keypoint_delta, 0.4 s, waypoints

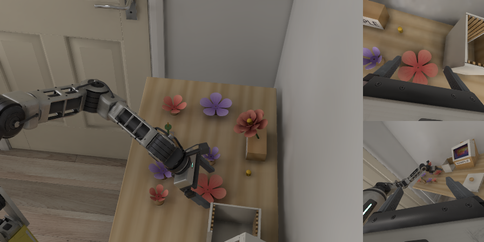R -377 922 377, 73 7 68, 59 43 -68, 110. L 85 1161 728, 63 78 -8, -12 0 -99, 110. Base. Camera 1221, 1 77 64, 100 -1 0

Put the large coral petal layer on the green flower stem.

L502503505501500501498500501
